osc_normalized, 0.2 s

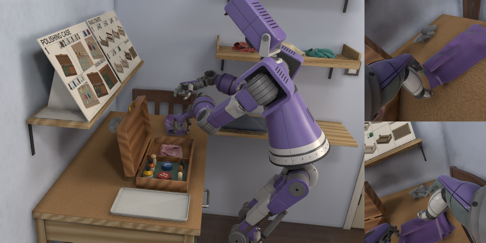R 575 -290 161, 10 81 -57, 99 -6 9, 29, tips 15 17 124, 15 77 125, 6 43 74, -10 40 66. L 496 -132 25, 2 1 -100, -93 -36 -2, 29, tips 15 -16 124, 15 -77 126, 6 -44 74, -10 -40 66. Base. Camera -147 1474 826, 34 -85 -39, -92 -39 5

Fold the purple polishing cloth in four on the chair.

[0.000, 0.000, 0.000, 0.000, 0.000, 0.000, 0.41, 0.000, 0.000, 0.000, 0.000, 0.000, 0.000, 0.000, 0.000, 0.000, 0.000, 0.000, 0.000, 0.012, -0.035, -0.029, 0.001, -0.001, -0.013, 0.39, 0.000, 0.000, 0.000, 0.000, 0.000, 0.000, 0.000, 0.000, 0.000, 0.000, 0.000, 0.000, 0.000, 0.000, 0.000]
